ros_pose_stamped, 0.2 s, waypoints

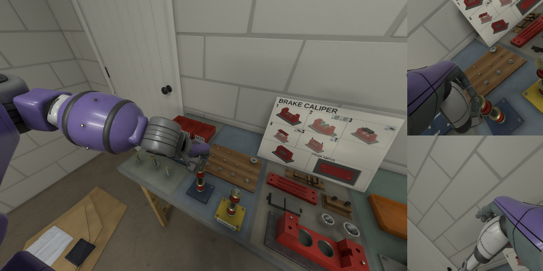R 458 -225 468, 37 92 -9, 91 -35 21, 96, tips 15 -12 123, 21 106 124, 4 106 125, -13 107 122. L 411 137 148, -1 0 -100, -95 31 1, 3, tips 18 -33 107, 18 -59 108, 6 -43 67, -10 -40 60. Base. Camera 141 29 523, 74 26 -63, 33 -94 0
right_pose: {position: {x: 0.4583, y: -0.2254, z: 0.4683}, orientation: {x: -0.564, y: -0.478, z: -0.596, w: 0.315}}
right_gripper: {position: 0.0960}
right_thumb: {thumb_x: 0.0150, thumb_y: -0.0120, thumb_z: 0.1231}
right_index: {index_x: 0.0211, index_y: 0.1056, index_z: 0.1242}
right_middle: {middle_x: 0.0040, middle_y: 0.1063, middle_z: 0.1253}
right_ring: {ring_x: -0.0125, ring_y: 0.1067, ring_z: 0.1216}
left_pose: {position: {x: 0.4111, y: 0.1366, z: 0.1478}, orientation: {x: 0.589, y: -0.808, z: -0.003, w: 0.002}}
left_gripper: {position: 0.0033}
left_thumb: {thumb_x: 0.0176, thumb_y: -0.0327, thumb_z: 0.1066}
left_index: {index_x: 0.0182, index_y: -0.0585, index_z: 0.1079}
left_middle: {middle_x: 0.0065, middle_y: -0.0433, middle_z: 0.0674}
left_ring: {ring_x: -0.0100, ring_y: -0.0402, ring_z: 0.0598}
base: {forward: 0.0000, left: 0.0000, turn_left: 0.000}

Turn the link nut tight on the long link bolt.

right_pose: {position: {x: 0.4588, y: -0.2258, z: 0.4681}, orientation: {x: -0.564, y: -0.477, z: -0.596, w: 0.315}}
left_pose: {position: {x: 0.4117, y: 0.1352, z: 0.1469}, orientation: {x: 0.422, y: -0.907, z: -0.001, w: 0.004}}
left_gripper: {position: 0.0000}
left_thumb: {thumb_x: 0.0177, thumb_y: -0.0392, thumb_z: 0.1036}
left_index: {index_x: 0.0193, index_y: -0.0507, index_z: 0.1042}
left_middle: {middle_x: 0.0065, middle_y: -0.0433, middle_z: 0.0648}
left_ring: {ring_x: -0.0100, ring_y: -0.0413, ring_z: 0.0576}
